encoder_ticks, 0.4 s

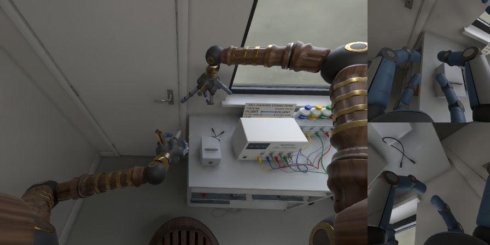R joints 32 99 -105 89 93 -70 44, 786 -135 1165, 13 0 -99, 97 22 13, 21, tips 0 -20 163, 146 0 158, 0 20 163, -146 0 157. L joints 65 48 -129 139 -21 -77 -127, 557 39 1081, 84 -23 -48, 38 -39 84, 56, tips 0 38 179, 38 0 179, 0 -38 179, -38 0 179. Torso joints 515. Base. Head 0 50. Camera 117 0 1754, 64 0 -77, 0 -100 0
2408,3173,848,3063,3101,1247,2554,21,0,-20,163,146,0,158,0,20,163,-146,0,157,2782,2592,580,3624,1809,1168,608,56,0,38,179,38,0,179,0,-38,179,-38,0,179,515,0,0,2048,2049,2618

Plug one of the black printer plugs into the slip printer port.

2413,3158,841,3059,3090,1253,2590,23,0,-21,163,146,0,157,0,20,163,-146,0,157,2782,2592,579,3625,1808,1167,608,56,0,38,179,38,0,179,0,-38,179,-38,0,179,515,0,0,2048,2049,2618
